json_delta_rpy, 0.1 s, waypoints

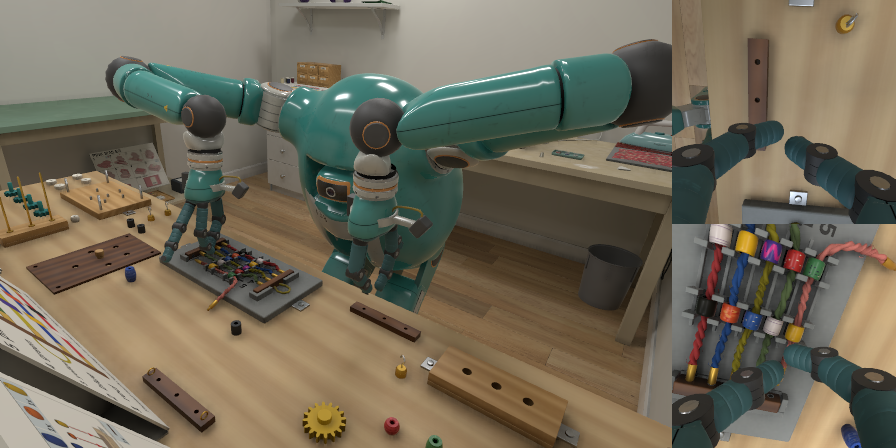R 430 -87 60, 10 3 -99, 93 35 11, 48, tips 0 -9 145, 12 8 147, -12 104 128. L 381 243 93, -7 0 -100, 100 0 -7, 48, tips 0 9 145, 12 -9 146, -12 -103 128. Base. Camera 851 517 434, -73 -54 -42, -60 80 4

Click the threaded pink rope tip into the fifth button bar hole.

{"right": {"position": {"x": -2.8, "y": -10.0, "z": 1.0}, "rotation": {"roll": 0.0, "pitch": 0.3, "yaw": -22.1}, "thumb": {"thumb_x": 0.0, "thumb_y": -0.2, "thumb_z": 0.1}, "index": {"index_x": 0.0, "index_y": -0.4, "index_z": -0.1}, "middle": {"middle_x": 0.0, "middle_y": -0.1, "middle_z": 0.1}}, "left": {"position": {"x": 0.2, "y": -0.4, "z": 0.2}, "thumb": {"thumb_x": 0.0, "thumb_y": -0.1, "thumb_z": 0.0}, "index": {"index_x": 0.0, "index_y": 0.1, "index_z": 0.0}, "middle": {"middle_x": 0.0, "middle_y": -0.1, "middle_z": -0.1}}, "base": {"forward": -0.3, "left": -0.3, "turn_left": 0.0}}
